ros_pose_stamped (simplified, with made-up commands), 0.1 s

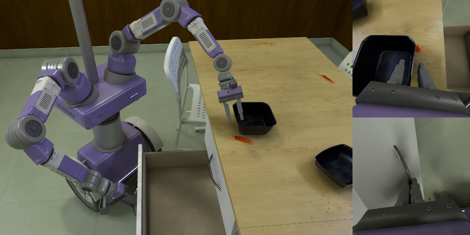R 452 -230 462, 47 46 -75, -53 -53 -66, 8. L 664 173 793, 56 -30 -78, -73 -63 -28, 36. Camera 1024 -623 1512, -49 58 -65, 76 64 0
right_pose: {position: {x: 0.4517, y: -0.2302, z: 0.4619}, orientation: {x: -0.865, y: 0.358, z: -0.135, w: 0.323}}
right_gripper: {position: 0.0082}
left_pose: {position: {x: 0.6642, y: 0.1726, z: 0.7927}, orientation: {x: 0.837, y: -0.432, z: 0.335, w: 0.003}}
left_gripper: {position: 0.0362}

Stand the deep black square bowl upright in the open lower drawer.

right_pose: {position: {x: 0.4472, y: -0.2340, z: 0.4580}, orientation: {x: -0.868, y: 0.359, z: -0.131, w: 0.317}}
right_gripper: {position: 0.0003}
left_pose: {position: {x: 0.6641, y: 0.1722, z: 0.7929}, orientation: {x: 0.837, y: -0.432, z: 0.335, w: 0.003}}
left_gripper: {position: 0.0002}
